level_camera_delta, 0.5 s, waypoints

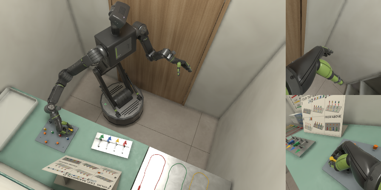R -489 1505 561, 72 68 -8, -10 -1 -99, 4, tips 15 33 124, 16 60 125, 7 44 74, -10 40 65, -21 39 60. L 382 1359 1008, 34 49 -80, -90 -9 -43, 96, tips 15 12 123, 21 -106 124, 4 -106 125, -13 -107 122, -28 -104 102. Base. Camera 1542, 3 86 50, 100 -3 0

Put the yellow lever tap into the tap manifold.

R501481501500500500496t501516495i502486495m500500495r500500495l502500495 L500500500500500500500 B500500500
